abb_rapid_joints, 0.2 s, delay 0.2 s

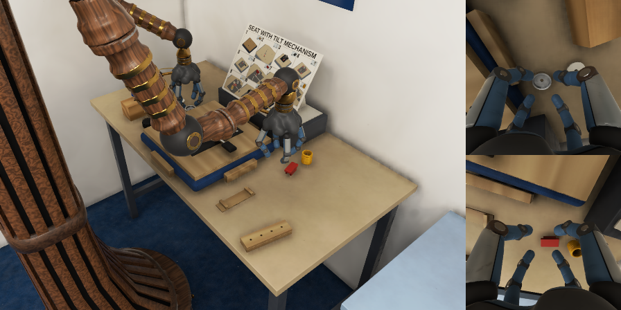R joints 20 15 -28 81 8 -95 36, 647 -222 889, 0 1 -100, 88 -47 -1, 66, tips 0 -43 178, 43 0 179, -1 43 178, -42 0 178. L joints 56 59 -118 80 60 -61 -25, 618 337 853, 0 0 -100, -43 90 0, 62, tips 0 41 179, 41 1 179, 0 -41 179, -40 0 179. Torso joints 623. Base. Camera -158 -1012 1772, 47 62 -62, 79 -61 -2
T_ROB_R: MoveAbsJ [20.4,15.5,-28.4,81.3,7.9,-94.9,35.6], vmax, fine, tool0;
T_ROB_R: g_MoveTo 66.2;
T_ROB_R: Set_thumb [0.0,-43.3,178.5];
T_ROB_R: Set_index [42.7,0.2,178.6];
T_ROB_R: Set_middle [-0.5,42.5,178.3];
T_ROB_R: Set_ring [-42.4,0.3,178.2];
T_ROB_L: MoveAbsJ [56.2,59.2,-117.6,80.1,59.8,-61.1,-24.9], vmax, fine, tool0;
T_ROB_L: g_MoveTo 61.8;
T_ROB_L: Set_thumb [0.0,40.8,179.1];
T_ROB_L: Set_index [41.0,0.5,179.0];
T_ROB_L: Set_middle [0.3,-40.5,178.9];
T_ROB_L: Set_ring [-40.4,-0.1,178.9];
Set_torso [623.1];
Set_base [0.0,0.0,0.0];

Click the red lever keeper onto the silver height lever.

T_ROB_R: MoveAbsJ [20.7,19.2,-27.2,72.6,9.1,-89.5,33.1], vmax, fine, tool0;
T_ROB_R: g_MoveTo 66.4;
T_ROB_R: Set_thumb [0.0,-43.1,178.4];
T_ROB_R: Set_index [42.2,-0.6,178.5];
T_ROB_R: Set_middle [-0.6,42.4,178.3];
T_ROB_R: Set_ring [-42.3,0.3,178.2];
T_ROB_L: MoveAbsJ [56.3,59.2,-117.7,80.3,59.8,-61.1,-24.9], vmax, fine, tool0;
T_ROB_L: g_MoveTo 61.4;
T_ROB_L: Set_thumb [0.0,40.9,179.1];
T_ROB_L: Set_index [41.5,1.3,179.3];
T_ROB_L: Set_middle [0.2,-40.6,178.9];
T_ROB_L: Set_ring [-40.5,0.0,178.9];
Set_base [0.1,0.0,0.0];
